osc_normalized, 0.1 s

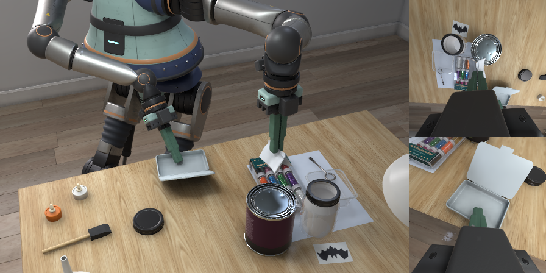R 308 291 18, 32 59 -74, 88 -48 0, 0. L 395 586 224, 4 4 -100, 79 -61 1, 2. Camera 1160 797 851, -71 -35 -61, -44 90 -1

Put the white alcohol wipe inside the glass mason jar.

[0.000, 0.000, 0.000, 0.000, 0.000, 0.000, 1.00, -0.021, 0.164, 0.000, 0.003, -0.006, 0.013, 0.90]
